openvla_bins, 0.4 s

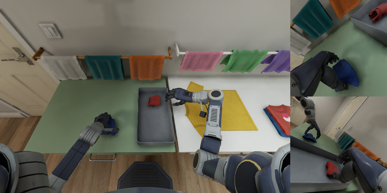R 154 33 716, -44 36 82, -82 -53 -20, 37, tips 15 21 124, 21 73 125, 4 73 125, -13 73 122, -28 76 109. L -228 178 742, 0 52 85, 8 85 -52, 85, tips 15 4 124, 21 -97 125, 4 -97 125, -13 -98 122, -28 -95 107. Base. Head 0 55. Camera 1559, 0 -57 -82

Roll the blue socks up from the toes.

128 128 128 128 128 128 99 128 128 128 128 128 128 128 128 128 128 128 128 128 128 128 127 105 117 106 128 128 229 128 126 128 128 129 128 128 129 128 128 130 128 128 128 128 128 128 128 128 128
